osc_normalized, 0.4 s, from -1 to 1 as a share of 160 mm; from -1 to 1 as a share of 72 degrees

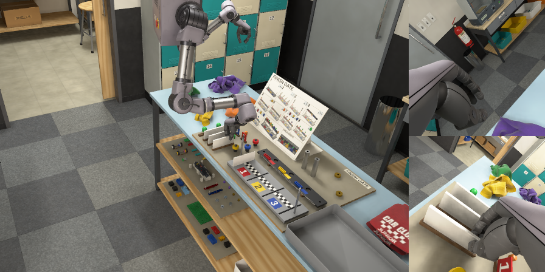R 229 -276 63, 0 0 -100, -26 96 0, 1, tips 15 38 124, 21 55 125, 5 55 125, -11 40 64, -27 38 58. L 479 329 325, 0 0 -100, -100 0 0, 17, tips 15 -31 124, 22 -62 126, 5 -63 125, -11 -40 66, -27 -38 59. Base. Camera -346 -1838 1203, 23 79 -57, 97 -24 4

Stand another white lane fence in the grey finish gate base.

[0.003, -0.003, 0.147, 0.000, 0.000, 0.000, 1.00, 0.000, 0.007, -0.003, -0.006, -0.008, 0.002, 0.000, -0.009, -0.005, 0.000, 0.000, -0.017, 0.000, 0.000, -0.019, 0.000, 0.000, 0.000, 0.000, 0.000, 0.000, 0.64, 0.000, 0.000, 0.000, 0.000, 0.000, 0.000, 0.000, 0.000, 0.000, 0.000, 0.000, 0.000, 0.000, 0.000, 0.000, 0.000, 0.000, 0.000]
